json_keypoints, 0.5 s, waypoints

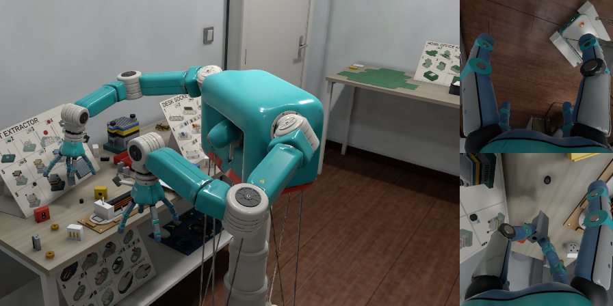R 559 -301 135, 17 2 -99, -8 100 0, 7, tips 0 -11 123, 82 0 119, 0 9 123, -81 0 119. L 439 224 218, 0 0 -100, 0 -100 0, 126, tips 0 73 123, 73 0 123, 0 -73 123, -73 0 123. Base. Camera 741 1259 912, -41 -81 -41, -90 44 4
{"right": {"points": [538.6, -302.7, 253.1, 559.7, -314.1, 134.8, 557.7, -287.4, 134.9], "thumb": [0.0, -10.8, 122.6], "index": [81.5, 0.0, 119.2], "middle": [0.0, 9.4, 122.6], "ring": [-81.0, 0.0, 119.5]}, "left": {"points": [438.9, 223.9, 338.1, 438.6, 150.8, 218.2, 438.8, 296.9, 218.1], "thumb": [0.0, 72.7, 123.1], "index": [72.8, 0.0, 123.1], "middle": [0.0, -72.8, 123.1], "ring": [-72.8, 0.0, 123.1]}, "base": [0.0, 0.0, 0.000]}

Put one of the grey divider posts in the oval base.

{"right": {"points": [451.1, -220.8, 260.9, 461.1, -242.7, 142.9, 473.1, -226.8, 142.7], "thumb": [0.0, 0.4, 116.5], "index": [75.3, 0.0, 122.1], "middle": [0.0, -5.9, 113.7], "ring": [-78.9, 0.0, 120.3]}, "left": {"points": [438.9, 223.9, 337.9, 438.6, 150.8, 218.0, 438.8, 296.9, 217.9]}}
